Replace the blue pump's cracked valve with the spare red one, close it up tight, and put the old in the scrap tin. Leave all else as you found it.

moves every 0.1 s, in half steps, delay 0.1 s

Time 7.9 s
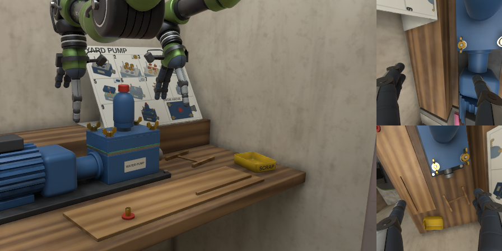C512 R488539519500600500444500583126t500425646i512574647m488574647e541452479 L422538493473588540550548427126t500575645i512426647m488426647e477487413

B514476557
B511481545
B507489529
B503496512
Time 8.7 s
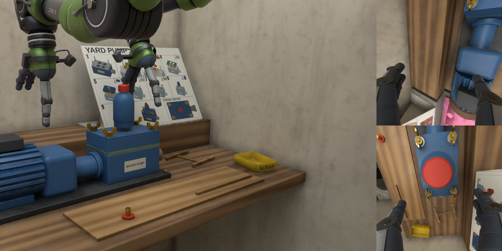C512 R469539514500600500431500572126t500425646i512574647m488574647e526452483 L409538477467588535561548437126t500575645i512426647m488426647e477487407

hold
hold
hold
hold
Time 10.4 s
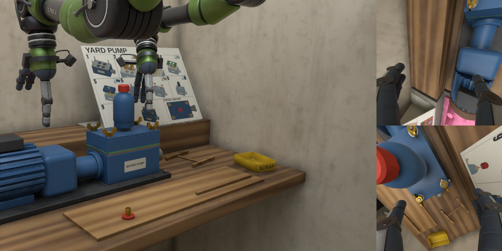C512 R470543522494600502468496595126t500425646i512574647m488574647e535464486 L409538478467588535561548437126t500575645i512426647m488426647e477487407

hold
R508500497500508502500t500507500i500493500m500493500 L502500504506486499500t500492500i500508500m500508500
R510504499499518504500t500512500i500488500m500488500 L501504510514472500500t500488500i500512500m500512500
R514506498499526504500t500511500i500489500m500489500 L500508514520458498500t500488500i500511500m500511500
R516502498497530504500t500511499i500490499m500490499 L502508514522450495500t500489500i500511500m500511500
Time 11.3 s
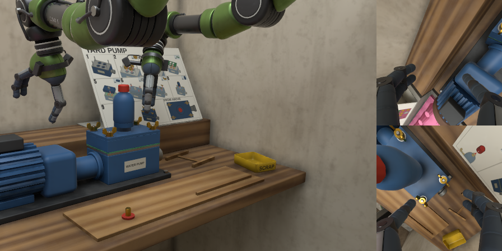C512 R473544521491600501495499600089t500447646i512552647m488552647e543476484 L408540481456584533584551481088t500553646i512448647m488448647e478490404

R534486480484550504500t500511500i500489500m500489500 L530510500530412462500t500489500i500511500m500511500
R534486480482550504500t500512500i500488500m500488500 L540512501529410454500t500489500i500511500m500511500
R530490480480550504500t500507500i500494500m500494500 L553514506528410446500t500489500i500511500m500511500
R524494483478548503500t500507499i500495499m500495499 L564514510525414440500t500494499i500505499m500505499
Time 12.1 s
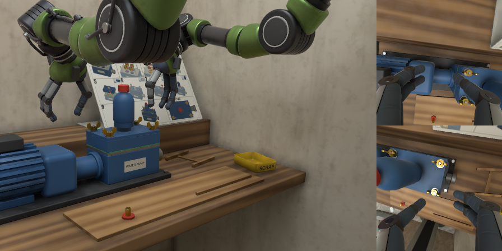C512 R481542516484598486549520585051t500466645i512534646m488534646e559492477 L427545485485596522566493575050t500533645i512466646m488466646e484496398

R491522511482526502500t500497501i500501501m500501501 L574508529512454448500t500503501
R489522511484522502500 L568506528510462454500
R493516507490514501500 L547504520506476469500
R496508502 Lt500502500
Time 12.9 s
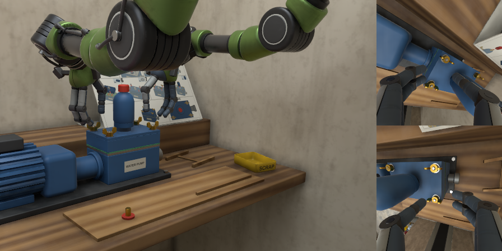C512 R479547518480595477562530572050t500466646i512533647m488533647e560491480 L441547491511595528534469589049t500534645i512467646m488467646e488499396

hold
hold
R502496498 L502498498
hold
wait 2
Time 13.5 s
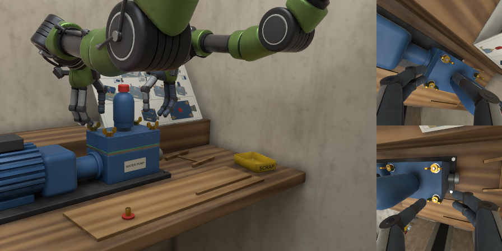C512 R479547518480595477562530572050t500466646i512533647m488533647e560491480 L441547491511595529534469589049t500534645i512467646m488467646e488499395

R502520498 L501518496
R502542498500502502500 L501540494
R502556498 L501556494
R502554498498502500500 L500554496
R502536498 L500536498
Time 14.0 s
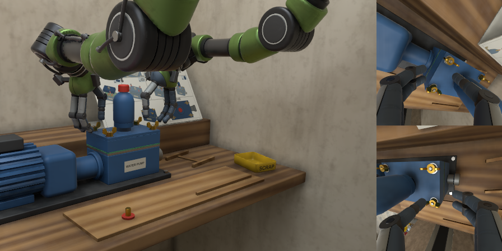C512 R479553518479595477562531572050t500466646i512533647m488533647e560490481 L441553490511595529534469589049t500534645i512467646m488467646e488499395

R502518498
hold
L504498498
hold
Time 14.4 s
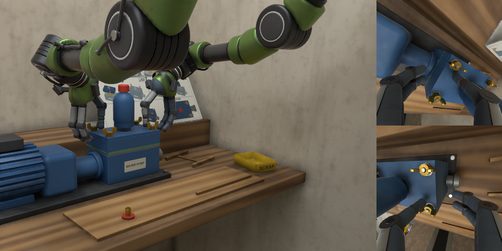C512 R478558518480595476563531571050t500466646i512533647m488533647e559489482 L441558490511595529534469589049t500534645i512467646m488467646e488499396

hold
hold
R502498480 L498500518500498500500
R507498463502498502500 L493500537
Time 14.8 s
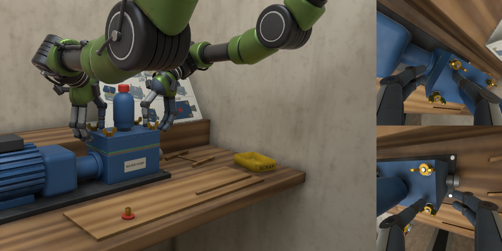C512 R479558518480595477563531571050t500466646i512533647m488533647e559489482 L441558490511595529534469589049t500534645i512467646m488467646e488499396

R530500452 L471498546
R554498463 L450498536
R568500496 L438496502
R561498535 L443496461
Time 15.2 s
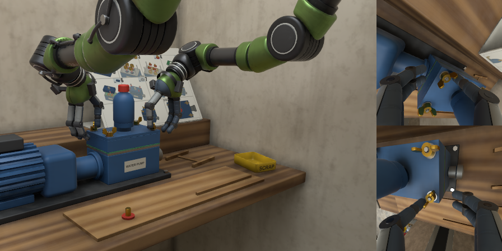C512 R484558511479595478562531572051t500465646i512533647m488533647e564496475 L435558497511595529534469589049t500534645i512467646m488467646e482493402

R526498563 L479496430
R486496568 L519496427
R449496541t500503499 L557500455
R430496505t500503499 L574500495t500497500
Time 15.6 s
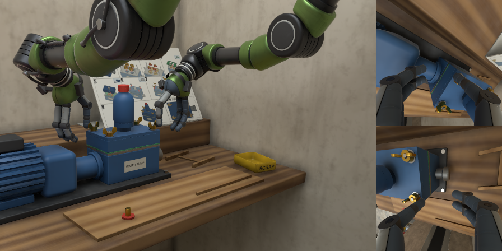C512 R487558521479595477562531572051t500465646i512533647m488533647e565494480 L432557487511595529533469589052t500536645i512467646m488467646e482495398

R443496459t500502500 L559500541
R472496433 L531498569
R517498429t500498501 L480496567
R554500449t500496501 L447496543
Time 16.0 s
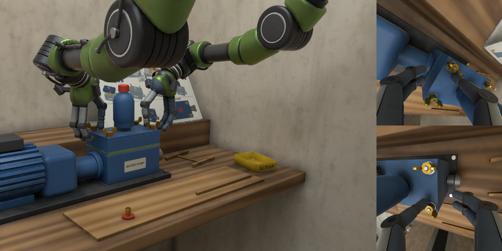C512 R478557515479595477562531572046t500470645i512533647m488533647e559490481 L441558494511595529534469589047t500531645i512467646m488467646e487498397

R571500489t500496500 L433494496t500503501
R568500530t500497500 L442494457
R532496561 L481496428t500501500
R492496569t500502500 L521498427
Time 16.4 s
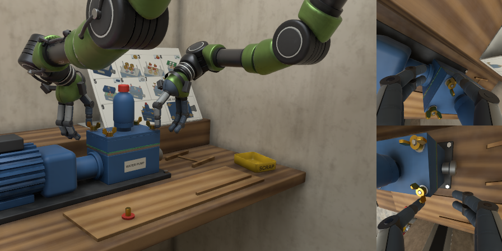C512 R489558515479595477562531572053t500463646i512533647m488533647e567498474 L430557493511595529534469589052t500536646i512467646m488467646e479491403

R451496546 L559500458t500498499
R431496509t500504500 L572500499t500496499
R439496463 L558498543
R468496433 L526498567
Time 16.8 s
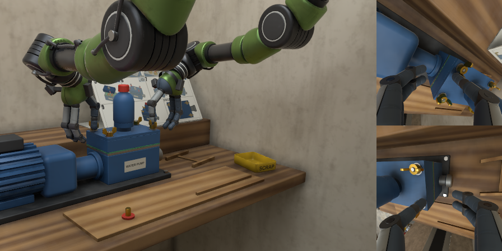C512 R481557521479595477562531572049t500467646i512533647m488533647e560489484 L439557488511595529533469589048t500533645i512467646m488467646e487499394

R515498430t500499500 L480496565
R552498445t500497500 L445496541
R571500487 L433496494t500503501
R568500528t500498500 L442494455t500503501
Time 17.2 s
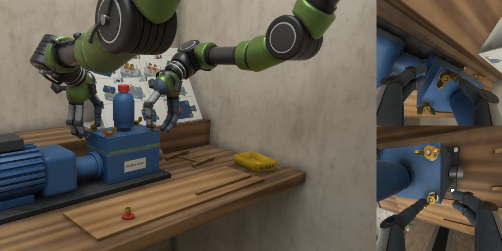C512 R483557511479595477562531572050t500466646i512533647m488533647e564495475 L435557498511595529534469589048t500533645i512467646m488467646e482493402

R534498560 L483498428
R494496569 L523496429
R454496548t500503499 L562500460t500497499
R431496513 L575500501t500496499
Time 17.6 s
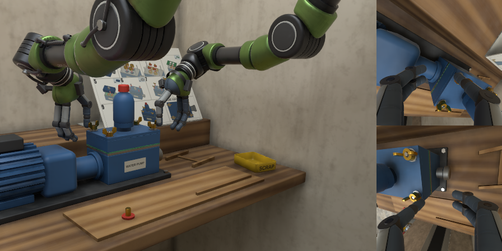C512 R487557521479595477562531572052t500464646i512533647m488533647e566495479 L433557487510595529533469589053t500537646i512467646m488467646e482495397

R439496465t500502500 L558500545t500497499
R466496436 L525498569
R511498428 L476496563
R547498444t500497501 L442496537t500503501
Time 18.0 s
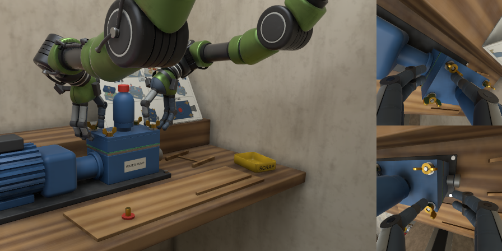C512 R478557516479595477562531572047t500469645i512533647m488533647e559490481 L441557494511595529534469589047t500531645i512467646m488467646e487498397

R570500483t500496501 L433494492
R569500524t500497500 L446494452t500503501
R537498558 L487496427
R499496571t500502499 L527498428t500499500
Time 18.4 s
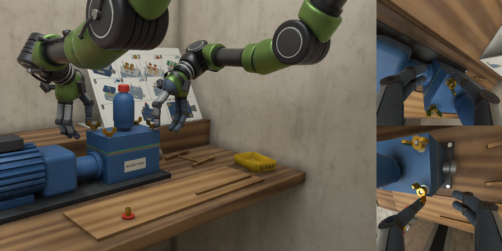C512 R488557514479595477562531572053t500463646i512533647m488533647e567498474 L430557493511595529534469589052t500537646i512467646m488467646e479491402

R456496552 L562500462t500497499
R433496516t500504500 L573500505t500496499
R438496469 L552498546t500497499
R460496438t500501500 L516498565
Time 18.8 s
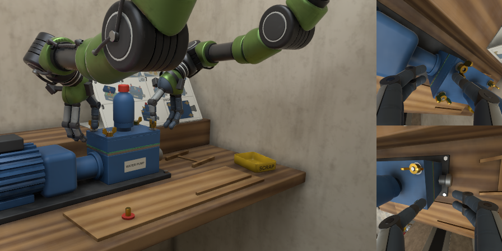C512 R481557522479595477562531572049t500467645i512533647m488533647e561489484 L439557488511595529533469589048t500533645i512467646m488467646e487499394

R500498436t500499500 L481496557
R530498450t500497500 L462496535t500503501
R543500471 L461496511
R539498487 L469498496
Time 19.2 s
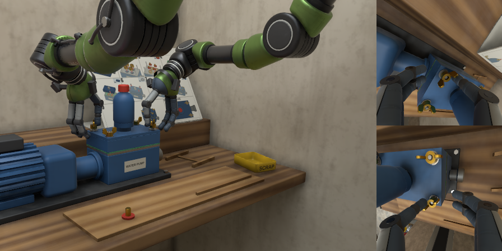C512 R481556512479595477562531572049t500467645i512533647m488533647e562494477 L436557497511595529534469589048t500533645i512467646m488467646e483494402

R524498495 L483498492t500501500
hold
R504500500
hold
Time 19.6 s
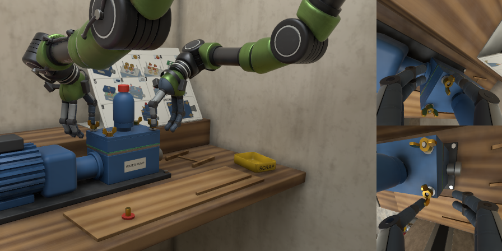C512 R485556511479595477562531572050t500466645i512533647m488533647e566497474 L433557496511595529534469589050t500534645i512467646m488467646e480491403

hold
hold
R488494487509500493500t500504501i500496500m500496500 L509492511491500505500t500496500i500504500m500504500
R475490479516500484500t500510501i500495500m500495500 L519488524479500509500i500503500m500503500
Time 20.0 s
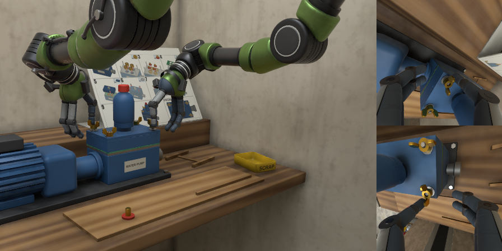C512 R485556512479595477562531572050t500466645i512533647m488533647e566497474 L433557496511595529534469589050t500534645i512467646m488467646e480491403

R467488480524500479500t500505500i500495500m500495500 L528486529471500512500t500493498i500505499m500505499
R469488490526500479500t500506500i500495500m500495500 L531490520467500512500t500497500i500503500m500503500
R475492495528500478500i500495500m500495500 L528494511467500512500t500496500i500504500m500504500
R480496498526500479500t500502500i500499500m500499500 L521494505469500512500t500497501i500504501m500504501
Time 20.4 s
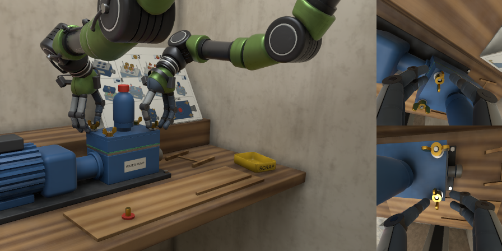C512 R480555509491599490565513575036t500474646i512527647m488527647e562496471 L437555500504599512535487593039t500528645i512472646m488472646e481488409

R488496499518500486500t500507498i500495499m500495499 L512496501479500509500t500496500i500504500m500504500
R496498499t500501500i500497500m500497500 Lt500495499i500504499m500504499
Rt500505499i500496499m500496499 Lt500485495i500511497m500511497
Rt500498500i500499500m500499500 Lt500497500i500503500m500503500
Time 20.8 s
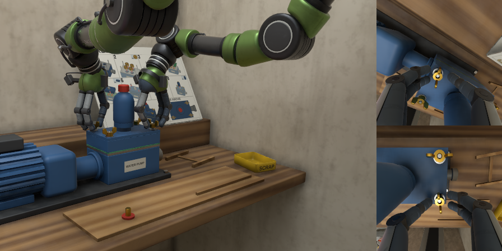C512 R478555510500600500565500576028t500478645i512523646m488523646e558495470 L439555501500600500535500594030t500524645i512476646m488476646e483485414

Rt500498500 Lt500492498i500507499m500507499
Rt500503501i500497501m500497501 Lt500502503i500500502m500500502
R502500498500498500500t500503501i500496501m500496501 L502500498500496500500t500500502i500502501m500502501
R504500498500494498500t500504500i500495500m500495500 L502500498500492500500t500500502i500502501m500502501
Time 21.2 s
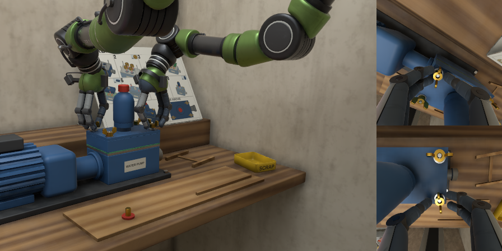C512 R478555510499600500565500576026t500479645i512521647m488521647e558495470 L439555501500600500535500594018t500517644i512482646m488482646e483485414

R502500498500492498500t500505500i500494500m500494500 L502500498500492500500t500497500i500504500m500504500
R502498500t500505500i500494500m500494500 L502498498500492500500t500496500i500505500m500505500
R502498500500494500500t500505500i500495500m500495500 L502498498500494500500t500496500i500505500m500505500
R502498500500494500500i500494500m500494500 L504498498500494500500t500496500i500504500m500504500
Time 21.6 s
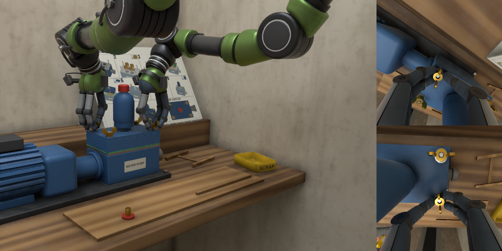C512 R478555510500600500562500578014t500484646i512515647m488515647e557495470 L439555501500600500531500595012t500515645i512486646m488486646e483486414

R502498498500494500500t500500499i500494500m500494500 L504498498500494500500t500501500i500505500m500499500
R502498500500494500500i500494500m500494500 L502498498500494500500t500499500i500501500m500501500
R502492498500492500500i500499499m500497499 L502492498500492500500t500496499i500502499m500504499
R502486498500490500500t500506499i500498499 L502486498500492500500t500494498
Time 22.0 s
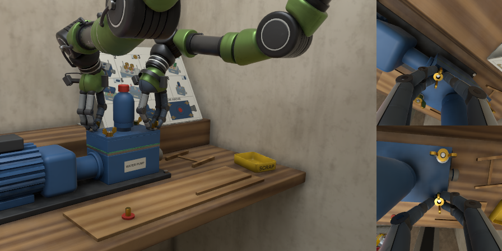C512 R478555510500600500559500581010t500483646i512511648m488510647e557494471 L439555501500600500527500596010t500515646i512488647m488486647e484486413

R502478498t500510498i500496498m500497498 L502478498500492500500t500496499
R503474496t500509497i500495498 L501472494t500496499i500503499
R517472488500506500500i500494498m500495498 L501468476500504500500
R534474478500516500500t500506498i500493497 L504468451500514500500t500495498m500505498
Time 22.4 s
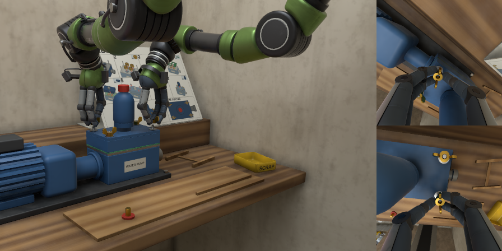C512 R478552510500600500556500583008t500486645i512512647m488511647e556494471 L439552500500600500523500597009t500513646i512488647m488487647e484488412

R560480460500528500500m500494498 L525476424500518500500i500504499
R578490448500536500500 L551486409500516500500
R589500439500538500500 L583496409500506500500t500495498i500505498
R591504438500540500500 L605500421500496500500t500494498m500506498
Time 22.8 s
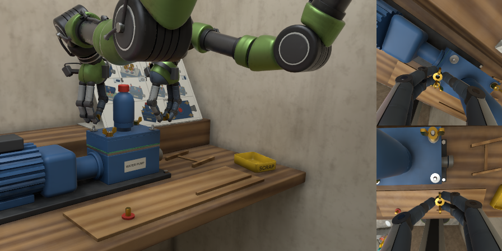C512 R488549503500600500569500572008t500485645i512511647m488510647e566501464 L444548488500600500532500595008t500513645i512488647m488487647e489495403

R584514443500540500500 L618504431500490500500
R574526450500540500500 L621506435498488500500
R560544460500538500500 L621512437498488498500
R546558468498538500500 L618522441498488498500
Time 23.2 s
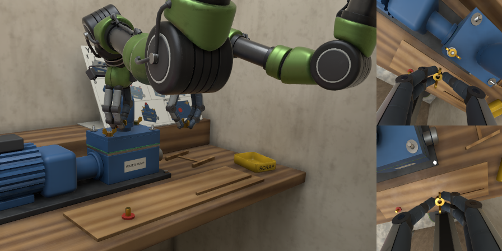C512 R502552493500600500584500554008t500485646i512511647m488510647e583509451 L464549475499600500527500596008t500513645i512489646m488487647e503506388

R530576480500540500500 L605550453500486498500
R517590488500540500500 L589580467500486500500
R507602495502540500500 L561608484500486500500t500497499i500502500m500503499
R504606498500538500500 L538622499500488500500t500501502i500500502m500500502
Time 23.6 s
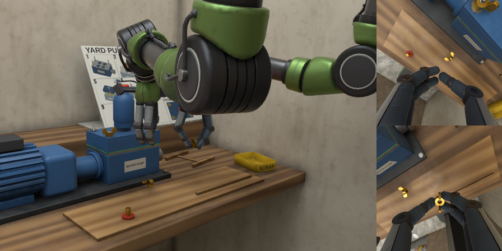C512 R507566490500600500595500532008t500485646i512511647m488510647e592511444 L481559467500600500519500598000t500507643i512492645m488492645e514511374

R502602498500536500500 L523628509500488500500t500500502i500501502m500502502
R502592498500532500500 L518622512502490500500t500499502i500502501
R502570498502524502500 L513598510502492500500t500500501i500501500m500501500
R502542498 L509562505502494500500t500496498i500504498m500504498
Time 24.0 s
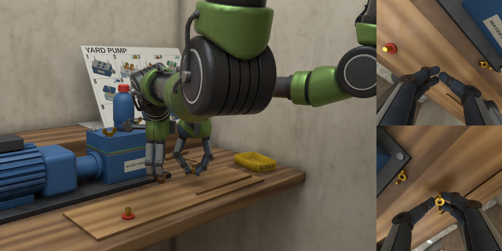C512 R507583490501600499599499511008t500485646i512511647m488509647e593511442 L486581469500600500512500599000t500507645i512493647m488494647e516511372

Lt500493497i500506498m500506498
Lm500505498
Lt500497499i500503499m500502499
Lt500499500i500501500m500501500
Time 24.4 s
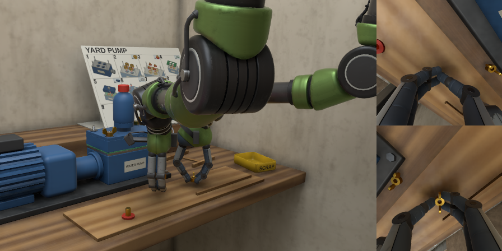C512 R507587490500600500600500507008t500485646i512511647m488509647e593511442 L486586470500600500510500599000t500505644i512496646m488496646e515511374

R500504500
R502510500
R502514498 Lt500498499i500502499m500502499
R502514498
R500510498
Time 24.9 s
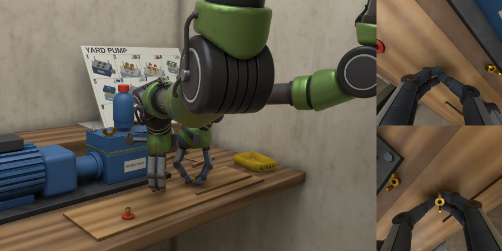C512 R507589490500600500600500507008t500485646i512511647m488509647e593511442 L486586470500600500510500599000t500505645i512495646m488495646e515511374

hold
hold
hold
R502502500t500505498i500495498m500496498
